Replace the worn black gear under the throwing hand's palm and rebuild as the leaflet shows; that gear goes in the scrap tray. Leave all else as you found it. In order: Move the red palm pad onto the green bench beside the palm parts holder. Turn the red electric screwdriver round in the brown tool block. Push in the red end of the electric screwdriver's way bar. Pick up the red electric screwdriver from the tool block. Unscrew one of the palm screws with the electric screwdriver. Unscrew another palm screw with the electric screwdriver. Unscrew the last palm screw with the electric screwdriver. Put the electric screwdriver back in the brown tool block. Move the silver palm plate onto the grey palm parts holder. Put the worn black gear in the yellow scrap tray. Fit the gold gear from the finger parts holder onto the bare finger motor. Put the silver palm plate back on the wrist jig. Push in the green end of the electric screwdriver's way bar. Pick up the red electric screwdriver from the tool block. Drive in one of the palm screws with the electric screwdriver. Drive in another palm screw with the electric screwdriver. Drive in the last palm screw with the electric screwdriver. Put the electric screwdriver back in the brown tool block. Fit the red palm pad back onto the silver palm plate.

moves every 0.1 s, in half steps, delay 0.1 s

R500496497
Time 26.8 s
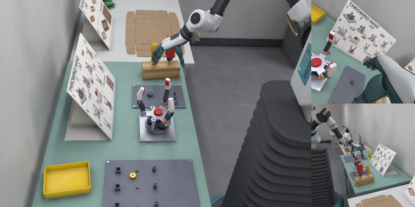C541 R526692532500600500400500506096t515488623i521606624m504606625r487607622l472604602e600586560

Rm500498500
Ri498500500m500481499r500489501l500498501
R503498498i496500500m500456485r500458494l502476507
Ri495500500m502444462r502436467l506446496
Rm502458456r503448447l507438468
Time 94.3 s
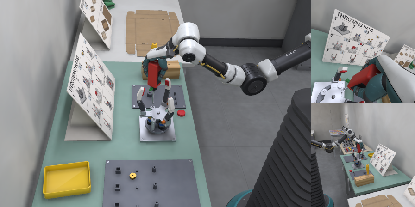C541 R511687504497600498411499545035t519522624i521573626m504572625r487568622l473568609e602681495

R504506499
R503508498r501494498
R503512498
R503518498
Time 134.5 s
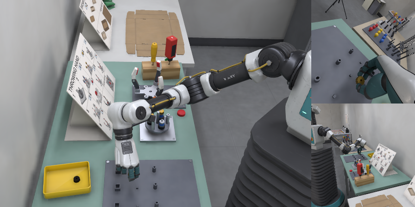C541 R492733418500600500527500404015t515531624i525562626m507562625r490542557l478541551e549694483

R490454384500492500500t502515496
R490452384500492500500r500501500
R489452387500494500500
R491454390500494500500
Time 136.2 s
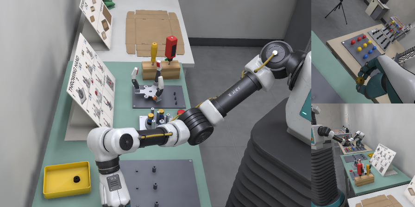C541 R488718379501600501535501406016t515531625i524562626m507562625r490543556l478542551e545686436

B463497450
B454496439
B448496430
B444496424
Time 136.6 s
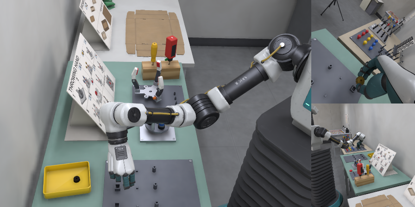C541 R493718416501600501520501402016t515531625i524562626m507562625r490543556l478542551e560687468

B443497422
R502496493500498500500 B444497424
B448497429
B454496438
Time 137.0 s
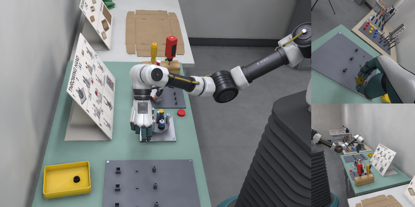C541 R509717464501600501499501400016t515531625i524562626m507562625r490543556l478542551e586686499

B462497449
B472497462
Rt501515495 B484498477
hold
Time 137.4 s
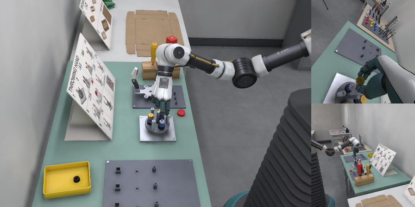C541 R524717490501600500487500401016t515531625i524562626m507562625r490543556l478542551e600686512

hold
hold
hold
hold
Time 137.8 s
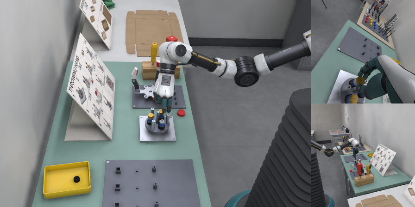C541 R524718493501600501485501401016t515531624i524562626m507562625r490543556l478542551e602686514

hold
hold
hold
hold
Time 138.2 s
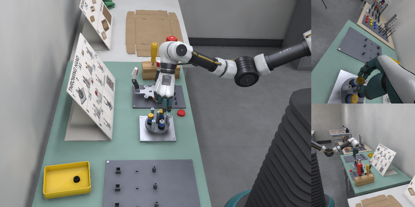C541 R525718493501600501485501401016t515531624i524562626m507562625r490543556l478542551e602686515

R492504489
R483512480
R479528478
R484538482
